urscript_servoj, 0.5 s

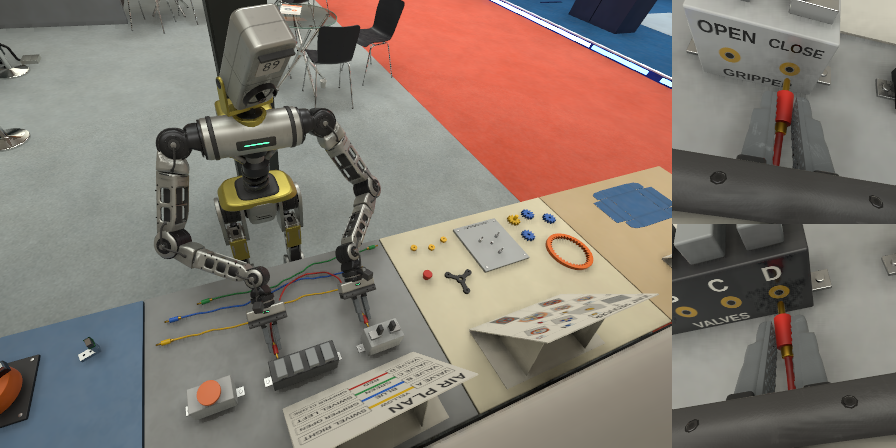R joints 31 20 -57 87 -12 -58 -115, 573 -94 44, 82 0 -57, -1 -100 0, 14. L joints 27 33 -50 90 -4 -48 -121, 580 196 44, 83 -1 -56, -1 -100 0, 14. Torso joints 485. Base. Camera 937 -125 1001, -59 30 -75, 37 92 8
servoj([0.5467, 0.3414, -0.9909, 1.5103, -0.2070, -1.0167, -2.0065]) # right
rq_move(223) # right
servoj([0.4794, 0.5788, -0.8700, 1.5789, -0.0679, -0.8338, -2.1054]) # left
rq_move(223) # left
set_torso([0.485])
set_base([0.000, 0.000, 0.0000])

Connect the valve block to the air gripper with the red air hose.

servoj([0.5777, 0.3226, -0.9877, 1.4519, -0.1887, -0.9875, -2.0169]) # right
rq_move(255) # right
servoj([0.5161, 0.5570, -0.8770, 1.5249, -0.0467, -0.8151, -2.1218]) # left
rq_move(255) # left
set_base([0.000, 0.000, 0.0001])
